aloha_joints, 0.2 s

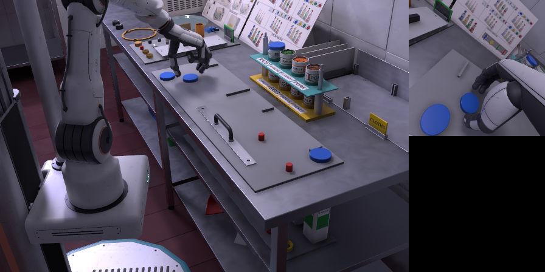R joints -75 17 99 -55 54 63, 315 581 49, 0 0 -100, 93 38 0, 66, tips 21 23 177, 34 110 178, 9 110 178, -14 57 93, -30 56 85. Torso joints 323. Camera 378 -976 722, -1 85 -53, 100 -2 -5
[-1.303, 0.304, 1.731, -0.965, 0.947, 1.092, 0.48, 0.021, 0.023, 0.177, 0.034, 0.110, 0.178, 0.009, 0.110, 0.178, -0.014, 0.057, 0.093, -0.030, 0.056, 0.085, 0.323]

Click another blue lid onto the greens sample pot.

[-1.304, 0.315, 1.747, -0.976, 0.924, 1.125, 0.46, 0.021, 0.026, 0.177, 0.034, 0.108, 0.178, 0.009, 0.107, 0.178, -0.014, 0.056, 0.093, -0.030, 0.056, 0.085, 0.323]
